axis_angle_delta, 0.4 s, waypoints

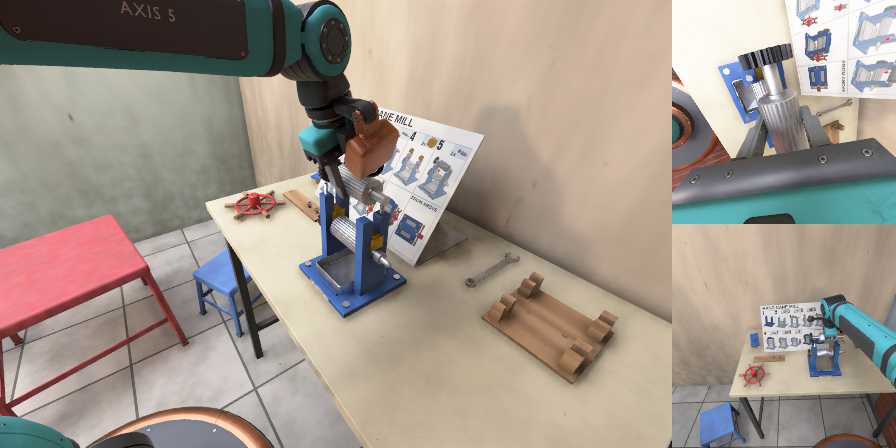R 547 -88 218, 31 -11 -94, 89 -33 33, 45. Camera 134 -351 448, 68 50 -54, 58 -81 -1

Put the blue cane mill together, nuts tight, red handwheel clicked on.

position: 0.0 0.8 -1.7; rotation: -0.26 0.44 0.86 0.7; gripper: 3.5
